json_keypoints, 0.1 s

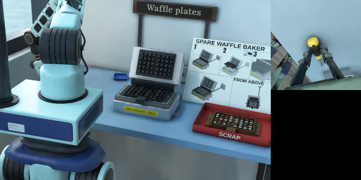R 468 222 32, -1 -38 -92, 100 -1 -1, 31. Base. Camera -936 -456 713, 90 22 -39, 25 -97 4
{"arm": {"points": [468.8, 268.1, 142.6, 442.2, 222.2, 31.9, 493.6, 221.9, 31.6]}, "base": [0.0, 0.0, 0.000]}

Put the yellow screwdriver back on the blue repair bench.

{"arm": {"points": [469.5, 267.4, 143.1, 434.8, 222.9, 32.0, 502.4, 222.5, 31.6]}, "base": [0.1, 0.1, 0.000]}
